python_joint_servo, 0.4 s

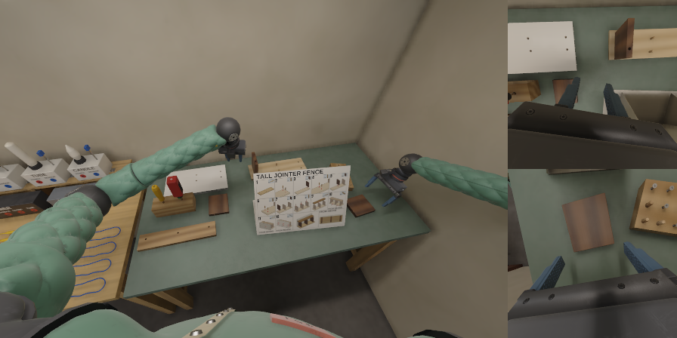R joints 61 64 -89 78 104 -66 -105, 724 -563 80, -13 32 -94, 93 36 0, 110. L joints 47 36 -57 108 -134 95 56, 765 133 244, 26 0 -97, -1 -100 -1, 45. Torso joints 902. Base. Camera 144 1 860, 67 5 -74, 7 -100 0
right.servo_j([1.058, 1.116, -1.555, 1.361, 1.815, -1.145, -1.837])
right.gripper.move(0.110)
left.servo_j([0.823, 0.633, -1.001, 1.893, -2.344, 1.655, 0.978])
left.gripper.move(0.045)
torso.move(0.902)
base.move(0.000, 0.000, 0.000)

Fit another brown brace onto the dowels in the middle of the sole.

right.servo_j([1.060, 1.117, -1.564, 1.385, 1.780, -1.128, -1.803])
